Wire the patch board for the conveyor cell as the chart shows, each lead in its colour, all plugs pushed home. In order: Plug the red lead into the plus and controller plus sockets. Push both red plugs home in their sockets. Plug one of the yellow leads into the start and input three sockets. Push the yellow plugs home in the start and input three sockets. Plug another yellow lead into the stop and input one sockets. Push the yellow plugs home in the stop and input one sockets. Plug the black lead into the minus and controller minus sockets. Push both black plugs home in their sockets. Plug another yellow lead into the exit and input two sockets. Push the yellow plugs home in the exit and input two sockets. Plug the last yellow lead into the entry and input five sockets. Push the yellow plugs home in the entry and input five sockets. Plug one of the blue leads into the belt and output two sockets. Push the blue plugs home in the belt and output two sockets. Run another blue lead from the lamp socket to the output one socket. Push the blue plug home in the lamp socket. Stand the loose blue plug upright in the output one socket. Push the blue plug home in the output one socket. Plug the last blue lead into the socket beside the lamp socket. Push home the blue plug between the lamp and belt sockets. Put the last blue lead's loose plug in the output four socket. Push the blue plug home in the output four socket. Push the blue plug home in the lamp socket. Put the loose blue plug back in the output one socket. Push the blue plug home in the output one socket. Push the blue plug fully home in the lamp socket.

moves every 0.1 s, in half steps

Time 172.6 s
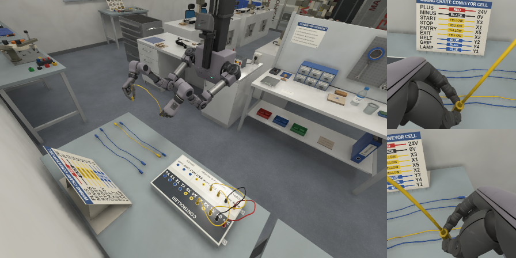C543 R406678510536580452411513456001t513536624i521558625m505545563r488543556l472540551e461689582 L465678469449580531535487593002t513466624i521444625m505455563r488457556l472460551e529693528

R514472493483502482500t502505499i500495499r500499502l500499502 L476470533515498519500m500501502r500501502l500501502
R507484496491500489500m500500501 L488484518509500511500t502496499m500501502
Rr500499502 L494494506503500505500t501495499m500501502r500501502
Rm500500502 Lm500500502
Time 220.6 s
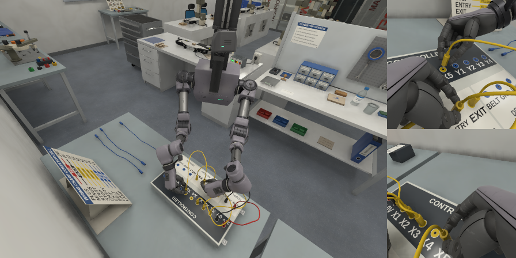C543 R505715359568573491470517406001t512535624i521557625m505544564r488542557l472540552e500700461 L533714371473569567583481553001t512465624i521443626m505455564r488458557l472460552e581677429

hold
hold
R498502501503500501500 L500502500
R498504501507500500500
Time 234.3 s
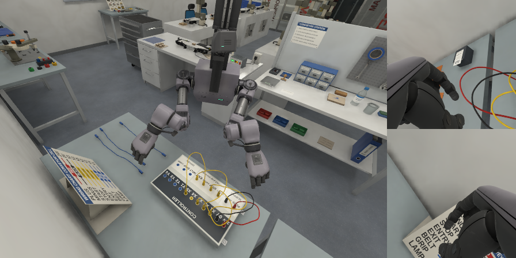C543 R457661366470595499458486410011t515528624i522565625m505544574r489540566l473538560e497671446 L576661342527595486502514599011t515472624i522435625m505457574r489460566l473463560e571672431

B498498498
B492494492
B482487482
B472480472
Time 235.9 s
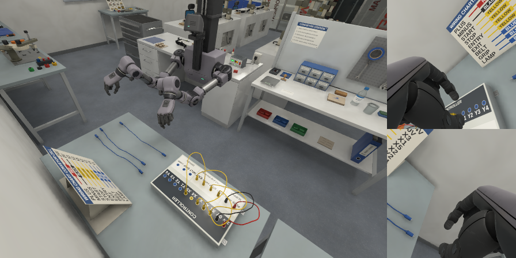C543 R379661500473595512424486437011t515528624i522565625m505544574r489540566l473538560e451671551 L475661426519595476544514589011t515472624i522435625m505457574r489460566l473463560e511671506

B481486480
B491493490
hold
hold
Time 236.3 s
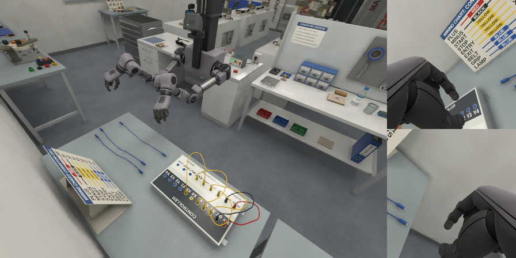C543 R377661508473595513422486439011t515528624i522565625m505544574r489540566l473538560e449671561 L471661432518595475547514587011t515472624i522435625m505457574r489460566l473463560e508672513

hold
hold
hold
hold
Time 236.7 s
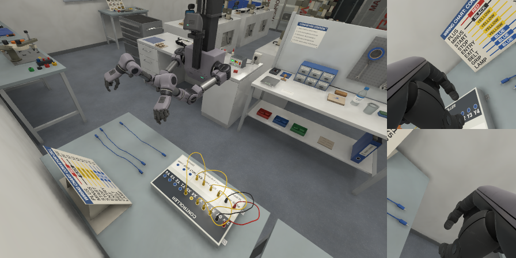C543 R377661508473595513422486439011t515528624i522565625m505544574r489540566l473538560e449671560 L471661432518595475547514587011t515472624i522435625m505457574r489460566l473463560e508672513

hold
hold
R501522497504500507500 L498522501496500493500
R501548494512500514500 L497548499488500486500
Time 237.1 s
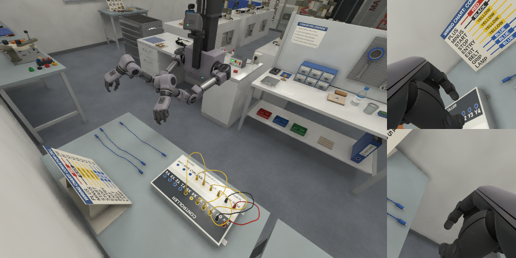C543 R377664507470594515422485439011t515528624i522565625m505544574r489540566l473538560e450672560 L471664431521594473547515587011t515472624i522435625m505457574r489460566l473463560e508672514

R504578492519498521500 L493580500483498478500
R505598489522498526500 L491596501478498474500
R507606488522498529500 L489606502478498474500
R506612487522498529500 L489614502478498474500
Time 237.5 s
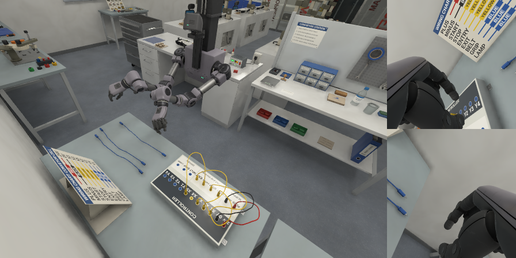C543 R377683506454584528426481435011t515528624i522565625m505544574r489540566l473538560e458684562 L470683431537584460549519585011t515472624i522435625m505457574r489460566l473463560e508685522

R508614487519500525500 L491614504479498476500
R507612488516500520500 L491612504483500478500
R505610489514498517500 L491610504486500483500
R503612491512498514500 L492612503489500488500
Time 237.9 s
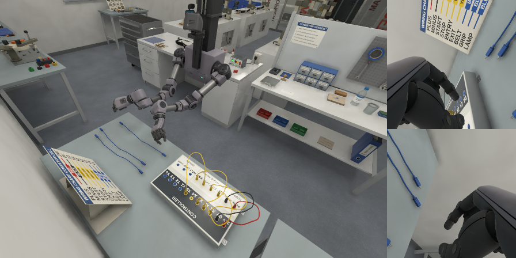C543 R378705504443573537429479433011t515528624i522565625m505544574r489540566l473538560e464695566 L468705431548573452551521583011t515472624i522435625m505457574r489460566l473463560e511695529

R504610495 L494612502493500493500
R502608499502500503500 L498608501497500495500
R500592500501500502500 L500590500
R499574498 L500574500
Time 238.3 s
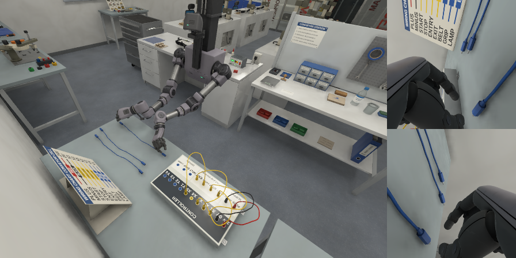C543 R378725503441570539430478432011t515528624i522565625m505544574r489540566l473538560e465700570 L468725432551570450551522583011t515472624i522435625m505457574r489460566l473463560e514701531

R499552498 L499552498
R499538498 L499540498
R500524500 L500524500
R500516500 L500516500
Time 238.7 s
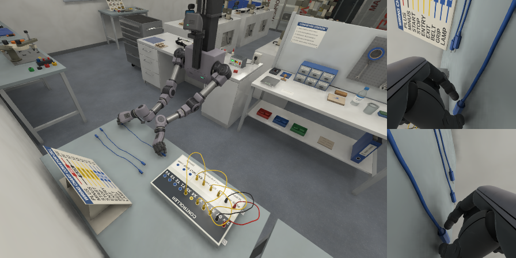C543 R378732503441570539430478432011t515528624i522565625m505544574r489540566l473538560e464700571 L468732432551570450552522583011t515472624i522435625m505457574r489460566l473463560e515701530

L500508500
L502506499
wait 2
Rt502503500i500497500 Lt502498500i500503500
Rt502504500i500496500 Lt502496500i500504500
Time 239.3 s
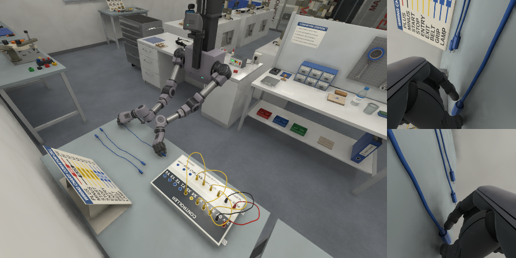C543 R378733503441570539430478432010t513529624i522563626m505544574r489540566l473538560e464700571 L468733432551570450552522583010t513472624i522437625m505457574r489460566l473463560e515701530

R499504503t502504500i500495500 Li500504500
Rt502504500i500495500 Lt502496500i500504500
Rt502504500i500495500 Lt502496500i500504500
Ri500495500 Li500504500
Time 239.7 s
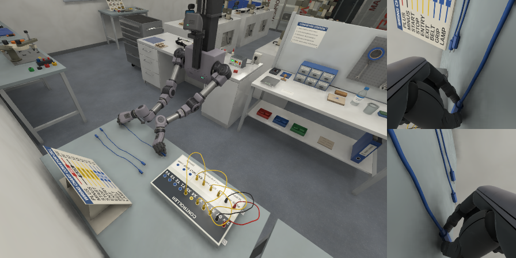C543 R378733503441570539430478432004t513532624i521558626m505544574r489540566l473538560e464700571 L468733431551570450552522583004t513468624i521441626m505457574r489460566l473463560e515701530

Rt502504500i500495500 Lt502496500i500505500
Rt502501500i500498499m500500499r500500499l500500499 Lt502500500i500501500
Lt502499500i500502499m500500499r500500499l500500499
Rm500500498r500501498l500500498 Li500501499m500500498r500500498l500500498
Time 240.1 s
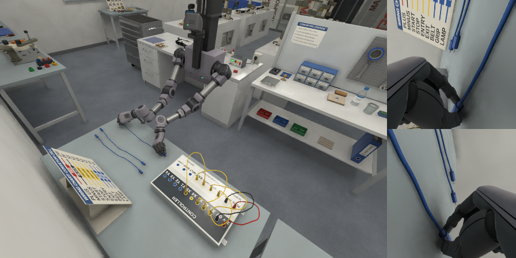C543 R378733503441570539430478432003t513532624i521557626m505544573r489540565l473538559e464700571 L468733431551570450552522583003t513468624i521443626m505457574r489460566l473463559e516702530

hold
Lm500500498r500500498
hold
Ll500499499
hold
Rt502503499i500496499m500500498r500500498l500500499
hold
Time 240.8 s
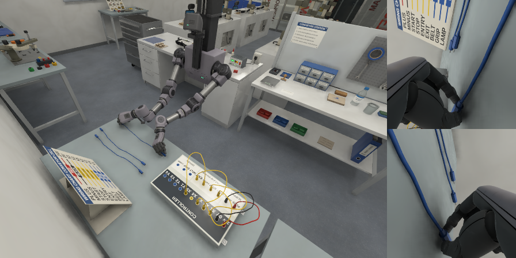C543 R378733503441570539430478432003t513533624i521557626m505544571r489541563l473538557e464700571 L468733431551570450552522583003t513468624i521442625m505457572r489460563l473462557e516701530

Rt502504499i500495499m500500497r500500498l500501498
Rr500500498
hold
Rl500500499
Lt502498500i500502500
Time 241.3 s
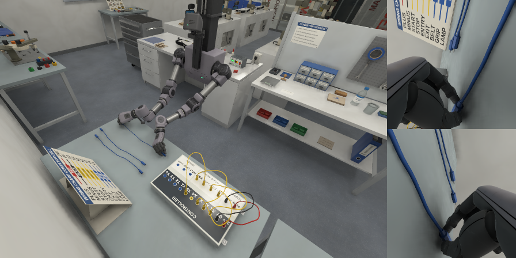C543 R378733503441570539430478432003t513533624i521556626m505544569r489541561l473539555e464700571 L468733431551570450552522583003t513468624i521442625m505457572r489460563l473462557e516701530

hold
hold
R498494501499500498500t502506499i500494498 L503494501501500502500t502496499i500504498
R497482499497500495500t502510497i499490496m500500498r500501498l500500499 L503482501505502504500t502492498i499508497m500500498r500499499l500500499
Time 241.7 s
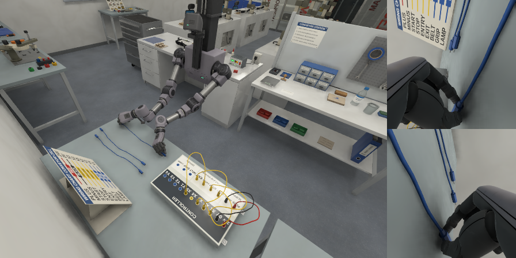C543 R378732503441571539430478432003t514533624i521556626m505544569r489541561l473538555e464700571 L468733431550571450552522583002t514467624i521443626m505457572r489460563l473462557e516702530

R494468494491502489500i499491496m500500497l500501498 L503468501511502509500t501490497i499510496m500500497r500500497l500500498
R492456491486502483500t501506499i500495498m500500497r500501497 L500456500517504515500t501494498i500506498m500500497r500500497
R491446489482502476500t502504499m500501498r500500499 L497446499524506518500t501493498m500500497r500500497l500500498
R492438488478502471500m500501500 L495438503529508522500t502492498i500507498m500500497r500499497l500499498
